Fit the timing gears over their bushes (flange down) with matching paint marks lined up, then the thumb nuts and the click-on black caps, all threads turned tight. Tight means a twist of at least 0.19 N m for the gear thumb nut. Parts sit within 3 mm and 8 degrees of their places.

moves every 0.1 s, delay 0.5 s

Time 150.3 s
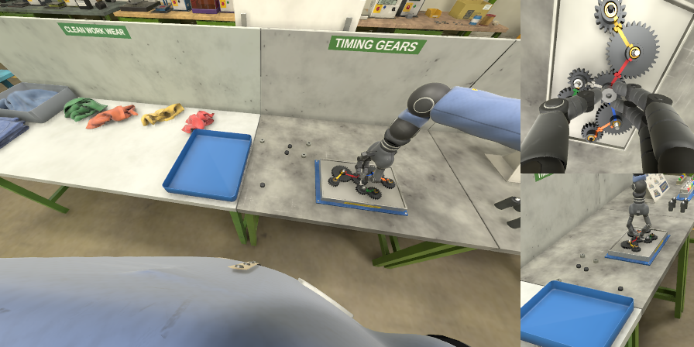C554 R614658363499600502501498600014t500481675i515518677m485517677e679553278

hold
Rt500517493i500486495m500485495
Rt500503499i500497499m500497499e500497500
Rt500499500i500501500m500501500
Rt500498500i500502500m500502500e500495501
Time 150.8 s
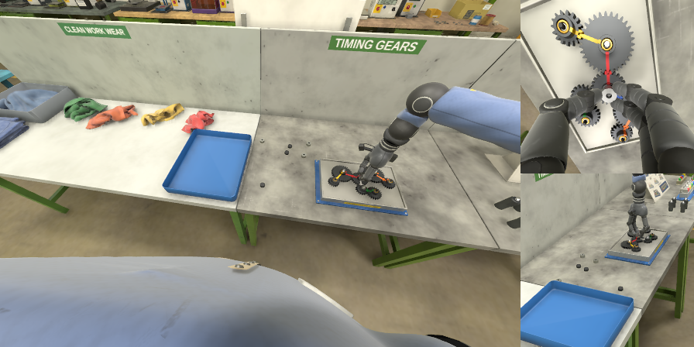C554 R613658363500600502550498587014t500481675i515518677m485517677e678556278

Rt500497500i500503500m500503500
R499498500t500497500i500503500m500503500
hold
hold
Rt500499500i500502500m500503500
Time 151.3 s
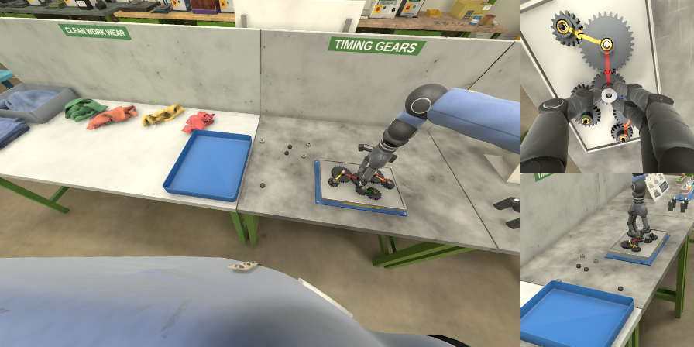C554 R613659363500600502550499586018t500479676i515520678m485519678e678556278

Rt500499500
R499499499500497499500t500498500
R499499499499490500500i500501500e499485503
R499498500499479500500t500499501e499474504
R500497500500466500500
R500498499500457500500e501491499
R500499499500453500500
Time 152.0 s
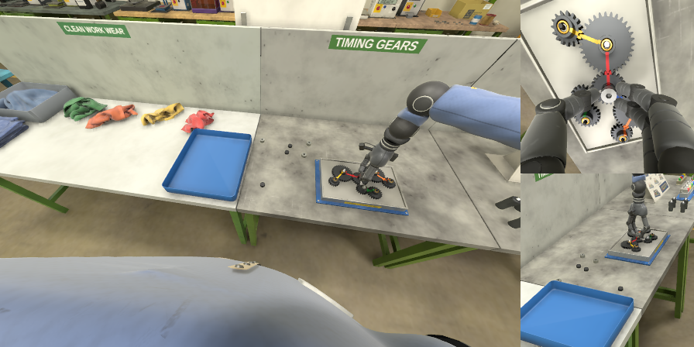C554 R613657363500600502550499587026t500475676i515524678m485524678e678553279

R500498500500452500500
R499500500500453500500e498494502
R499498501500453500500
R500497500500453500500
R500498500500453500500e499493501
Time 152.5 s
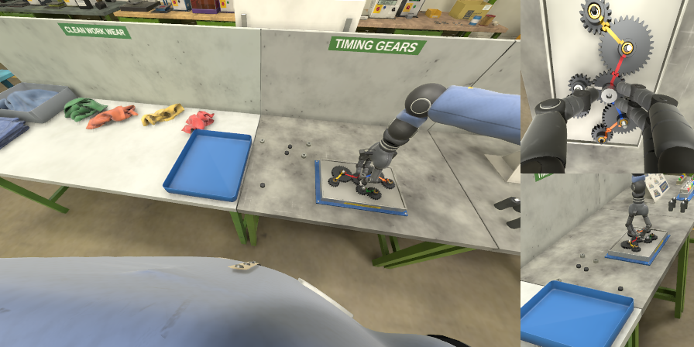C554 R614659363500600501503499600029t500474677i515525678m485525678e678546280

R499499500500452500500
R498498501500453500500
R499499501500453499500e498495503
R499499500500452499500
R498498500500453500500e498492502
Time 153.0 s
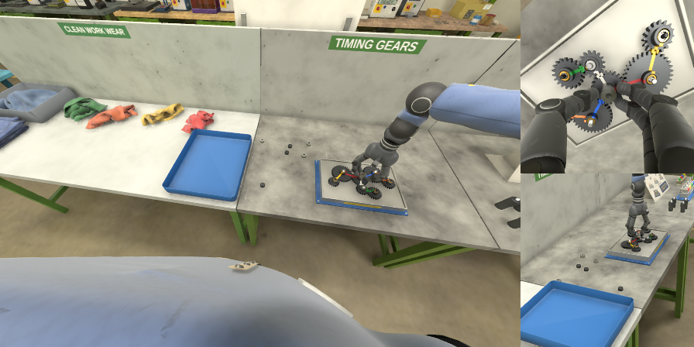C554 R614658363500600501423499564029t500474677i515525678m485525678e677541281

R498498501500453500500
R498498501500453500500e499493501
R498499500500452500500
R498498500500452500500e498493502
R498498500500452500500
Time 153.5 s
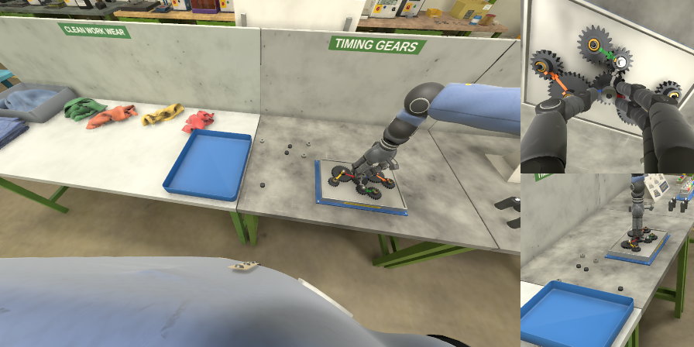C554 R614658364500600500402500478029t500474677i515525678m485525678e676537282

R498499499500453500500e499491500
R497499499500453500500
R498498499500454500500
R498498499500456500500
R498498499500456500500
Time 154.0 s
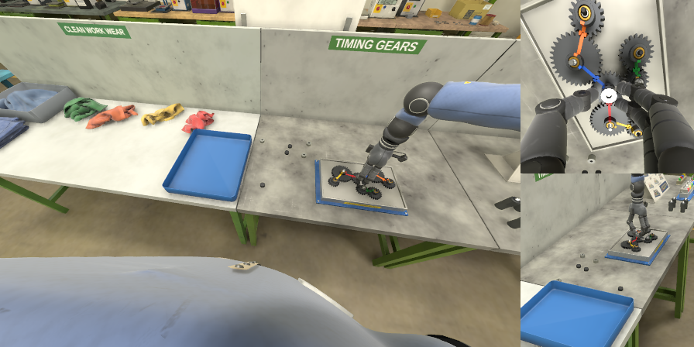C554 R614658365500600501458501409029t500474677i515525678m485525678e674532284

R498498499500454500500
R498499499500453500500
R498499498500453500500
R498498498500453500500
R498498498500452500500e497491502
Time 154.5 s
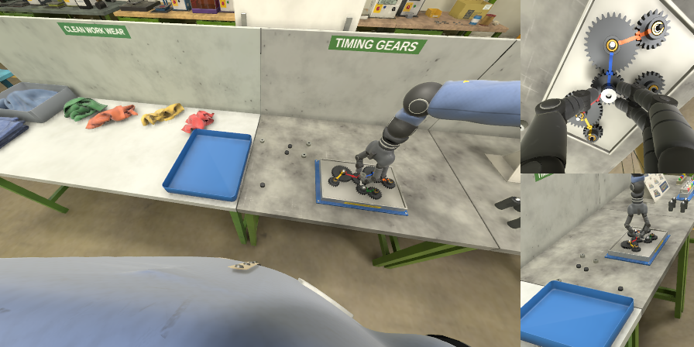C554 R613658364500600501544501410029t500474677i515525678m485525678e673527285

R499499498500453500500
R499498499500455500500
R500498499500461500500e497491501
R499498499500471500500
R499499499500485500500
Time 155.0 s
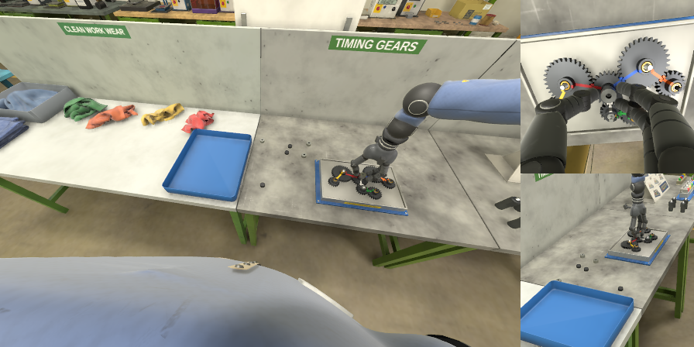C554 R613658364500600501597500478029t500474677i515525678m485525678e672524286

hold
hold
hold
Rt500506500i500495500m500495500
hold
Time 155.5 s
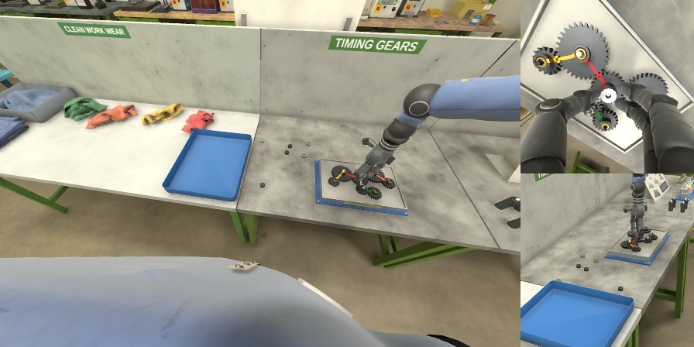C554 R613658363500600501586500552029t500474677i515525678m485525678e670518287

Rt500506500i500495500m500495500
Rt500501500i500495500m500495500
Ri500495500m500495500
Rt500510496i500495498m500494498
Rt500522490i500487494m500487494
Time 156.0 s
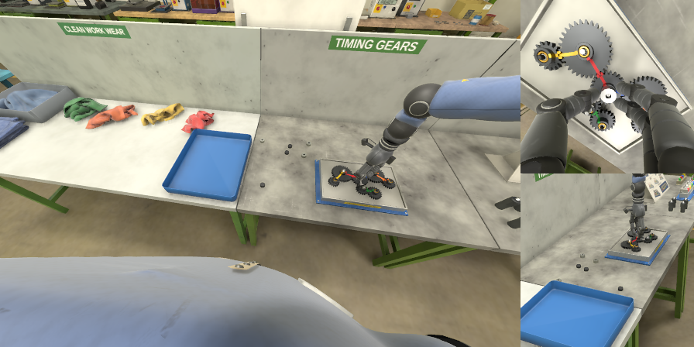C554 R613658364500600501584500555024t500477677i515523678m485522678e670518287

Rt500532484i500479490m500479490
R499498499500504500500t500532484i500478490m500478490
R499498500500515500500
R499498500500528500500t500530485
R499498500500538500500
R499498500500544500500e504511498
R499498500500547500500
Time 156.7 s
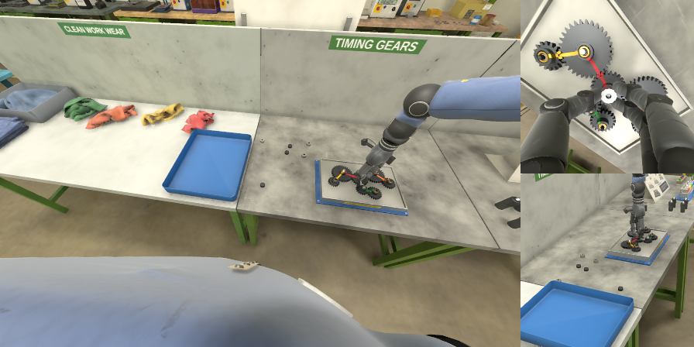C554 R613658363500600501584500555015t500481676i515518677m485518677e670518287

R499498500500547500500
R500498500500547500500e503511498
R500498500500548500500
R500498500500549500500
R500498500500548500500e503511498
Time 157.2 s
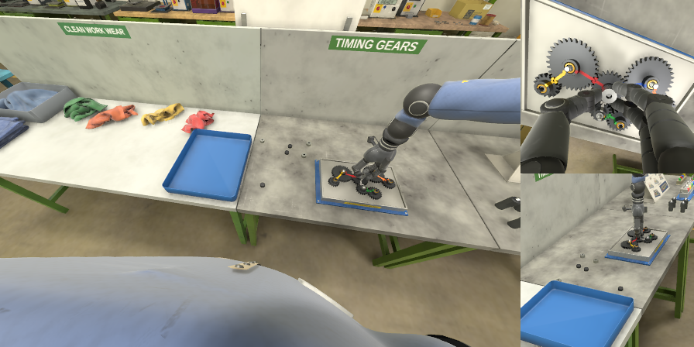C554 R613658364499600501600501502014t500481676i515518677m485518677e671522286

R500498500500547499500
R500498499500546499500
R500498499500546500500e504510496
R500498499500547500500
R500498499500547500500
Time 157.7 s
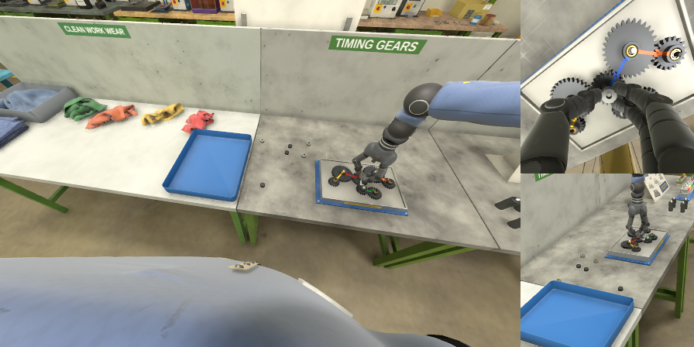C554 R613658364499600501562501422014t500481676i515518677m485518677e674528284

R500498499500547500500e503509497
R499498499500546500500
R499498498500547499500
R499498498500547499500e503509497
R499498498500546500500
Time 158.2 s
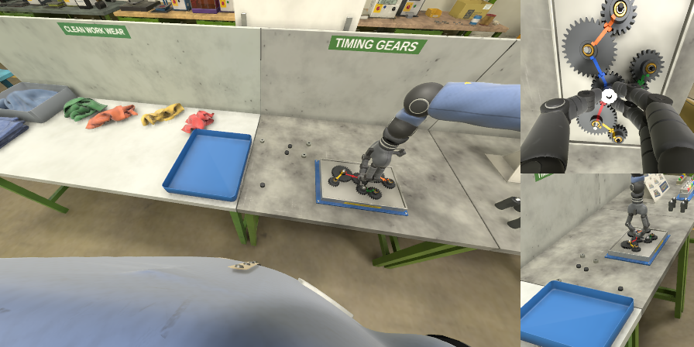C554 R614658364500600501478501402014t500481676i515518677m485518677e675533283

R499498498500546500500
R499498498500547500500e502507497
R498498499500547500500
R498498499500547500500
R498498499500546500500e501508499
